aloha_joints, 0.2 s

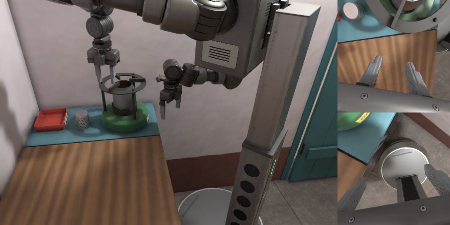R joints 10 -4 -61 102 20 -111 42, 311 43 96, 0 0 -100, 0 -100 0, 110. L joints 107 37 -119 117 -68 3 101, 467 269 297, 0 0 -100, -91 -40 0, 45. Torso joints 887. Base. Camera -272 904 756, 48 -69 -54, -82 -58 2
[1.861, 0.654, -2.076, 2.045, -1.181, 0.060, 1.760, 0.41, 0.178, -0.066, -1.066, 1.779, 0.349, -1.944, 0.737, 1.00, 0.887, 0.000, 0.000, 0.000]

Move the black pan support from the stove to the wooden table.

[1.862, 0.656, -2.076, 2.046, -1.180, 0.059, 1.760, 0.41, 0.179, -0.066, -1.068, 1.779, 0.349, -1.944, 0.738, 1.00, 0.887, 0.000, 0.000, -0.077]
